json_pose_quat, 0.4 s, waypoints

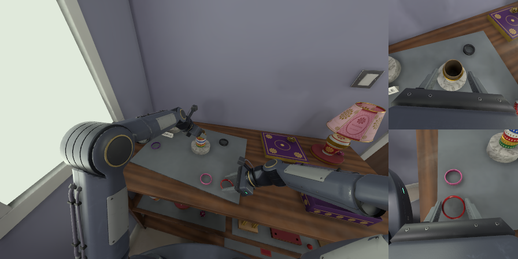R 370 -133 46, 22 60 -76, 94 -35 0, 56. L 610 -4 138, 46 -45 -77, -69 -72 0, 72. Base. Camera 58 2 598, 79 3 -62, 3 -100 0
{"right": {"position": [0.370, -0.133, 0.046], "rotation": [0.197, -0.772, -0.535, -0.281], "gripper": 0.056}, "left": {"position": [0.610, -0.004, 0.138], "rotation": [0.129, 0.872, -0.350, 0.318], "gripper": 0.072}, "base": [0.000, 0.000, 0.000]}

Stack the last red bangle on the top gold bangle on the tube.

{"right": {"position": [0.434, -0.103, 0.101], "rotation": [0.198, -0.771, -0.535, -0.282], "gripper": 0.047}, "left": {"position": [0.596, 0.057, 0.144], "rotation": [0.123, 0.878, -0.333, 0.320]}}
